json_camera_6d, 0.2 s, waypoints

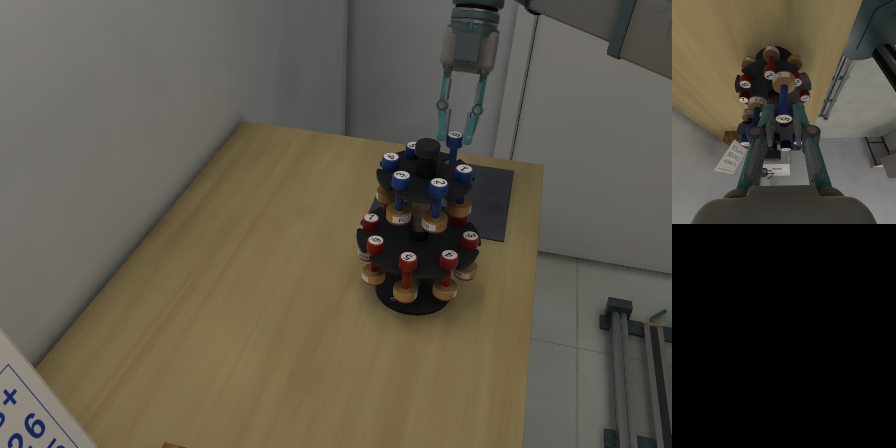R 164 -126 956, -13 97 20, 96 18 -22, 21. Base. Camera 664, 1 -81 -58
{"arm": {"position": [0.164, -0.126, 0.956], "rotation": [0.246, -0.161, 0.956, 0.960, 0.177, -0.218], "gripper": 0.021}, "base": [0.000, 0.000, 0.000]}

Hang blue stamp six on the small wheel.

{"arm": {"position": [0.177, -0.124, 0.936], "rotation": [0.245, -0.158, 0.957, 0.961, 0.173, -0.218], "gripper": 0.012}, "base": [0.000, 0.000, 0.000]}
